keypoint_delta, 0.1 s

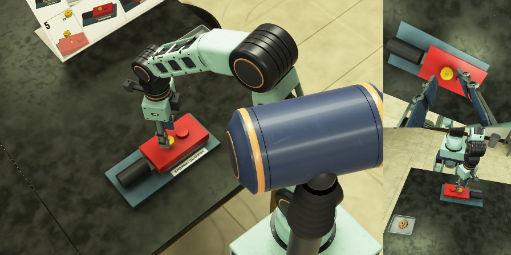R -167 1183 790, 0 100 0, 18 0 98, 48. Base. Camera 1295, -7 83 56, 100 9 0

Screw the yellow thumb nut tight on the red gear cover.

R501469499494500469505500532 B500500500
